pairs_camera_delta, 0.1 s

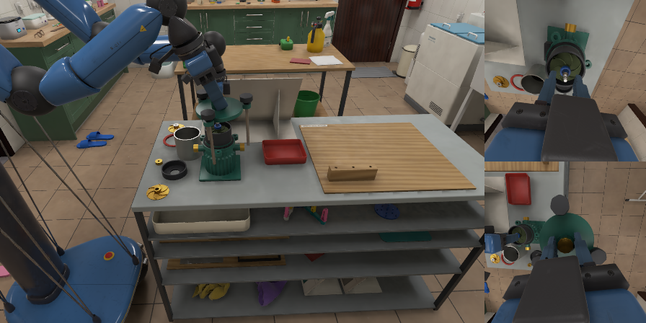R -55 -145 696, 39 68 62, 24 58 -78, 36. L -83 -154 978, 1 81 59, 0 59 -81, 35. Base. Camera 682, -1 -80 -59

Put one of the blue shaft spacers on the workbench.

R: position x=-1 y=-2 z=-1 rotation rx=+0.0 ry=+0.1 rz=-0.1 grip=-36 | L: position x=+0 y=+20 z=+14 rotation rx=+0.0 ry=+0.1 rz=-0.2
